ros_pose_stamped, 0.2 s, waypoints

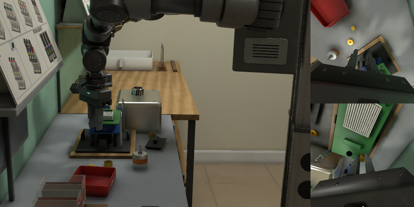R 609 -47 878, 0 0 -100, 66 75 0, 16. L 544 159 882, 0 0 -100, 79 -61 0, 27. Base. Camera 101 1509 1333, 18 -95 -26, -98 -19 2
right_pose: {position: {x: 0.6093, y: -0.0469, z: 0.8779}, orientation: {x: -0.355, y: -0.935, z: -0.001, w: 0.000}}
right_gripper: {position: 0.0158}
left_pose: {position: {x: 0.5437, y: 0.1588, z: 0.8816}, orientation: {x: -0.898, y: -0.441, z: -0.001, w: 0.000}}
left_gripper: {position: 0.0267}
base: {forward: 0.0000, left: 0.0000, turn_left: 0.000}

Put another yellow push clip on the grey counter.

right_pose: {position: {x: 0.6095, y: -0.0468, z: 0.8877}, orientation: {x: -0.355, y: -0.935, z: -0.002, w: 0.000}}
right_gripper: {position: 0.0083}
left_pose: {position: {x: 0.5438, y: 0.1589, z: 0.8815}, orientation: {x: -0.898, y: -0.441, z: -0.001, w: 0.000}}
